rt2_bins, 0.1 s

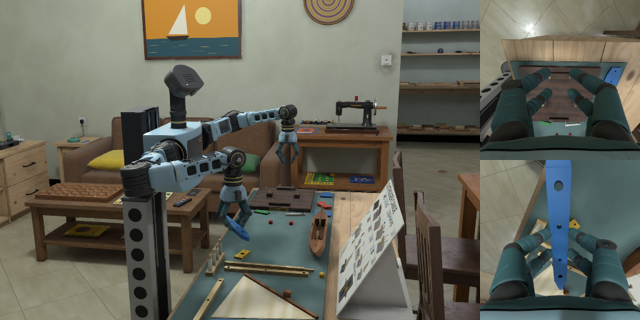R 345 -344 116, 0 -2 -100, 83 56 -1, 20, tips 19 -19 130, 19 18 131, -19 18 131, -19 -19 130. L 431 413 159, 0 0 -100, 100 1 0, 26, tips 19 21 131, 19 -21 132, -19 -20 131, -19 21 131. Base. Camera 695 -1833 687, -21 95 -23, 98 21 -2

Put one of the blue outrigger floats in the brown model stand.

0 132 150 129 128 128 142 242 128 128 128 128 128 128 128 128 128 128 128 128 128 128 128 128 128 128 195 128 128 128 128 128 128 128 128 128 128 128 128 128 128 128
